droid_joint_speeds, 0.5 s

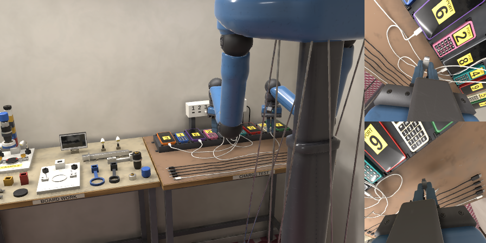R joints -17 0 112 0 -112 40, 412 -113 907, 0 0 -100, -39 -92 0, 11. L joints -9 6 108 0 -114 53, 457 159 924, 0 1 -100, 70 -71 0, 15. Torso joints 744. Base. Camera -1218 745 1608, 91 -23 -34, -25 -97 -3

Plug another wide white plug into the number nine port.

[-0.09, 0.19, -0.36, 0.02, 0.16, -0.57, 1.00, -0.29, 0.26, -0.28, 0.00, 0.02, -0.13, 1.00, 0.000, 0.000, 0.000, 0.000]
